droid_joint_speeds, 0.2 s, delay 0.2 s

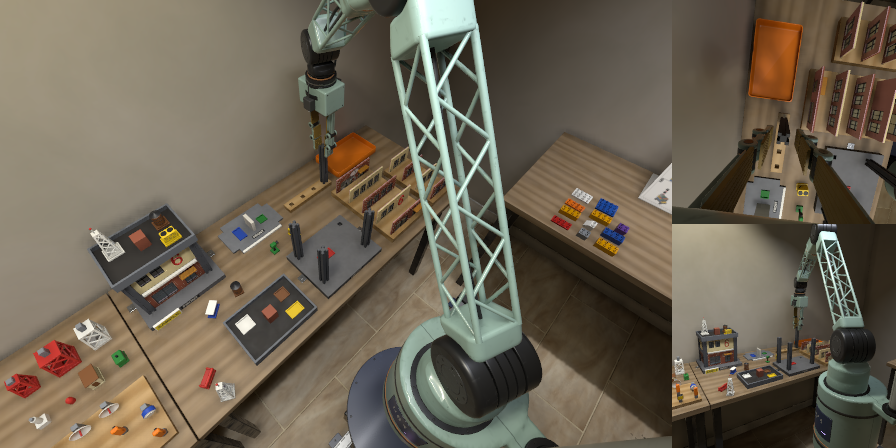R joints 101 37 94 0 49 -112, -121 -793 173, 0 0 -100, -20 98 0, 44. Torso joints 30. Base. Camera 343 -22 930, -33 -49 -80, -83 55 1

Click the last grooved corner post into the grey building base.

[0.00, 0.00, 0.00, 0.00, 0.00, 0.00, 0.98, 0.000, 0.000, 0.000, 0.00]
